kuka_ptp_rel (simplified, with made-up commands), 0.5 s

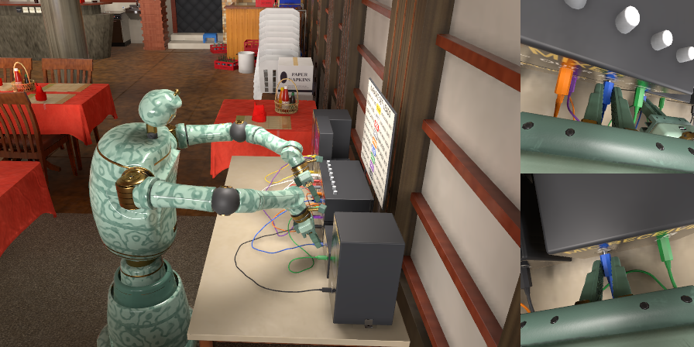R joints 105 16 -113 64 -120 63 -141, 715 -134 63, 48 -2 -88, 0 -100 2, 14. L joints 106 13 -97 61 -112 62 -141, 721 32 158, 49 -30 -82, -1 -94 34, 13. Torso joints 245. Base. Camera 551 -1538 1013, -3 90 -43, 100 3 0

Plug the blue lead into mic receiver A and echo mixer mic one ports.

R: PTP_REL {A1 -0.53, A2 -0.74, A3 0.34, A4 -2.22, A5 0.87, A6 -0.24, A7 -1.62}
R: GRIP(0.5)
L: PTP_REL {A1 -0.27, A2 -1.59, A3 0.15, A4 -3.34, A5 0.90, A6 0.28, A7 -1.89}
L: GRIP(0.0)
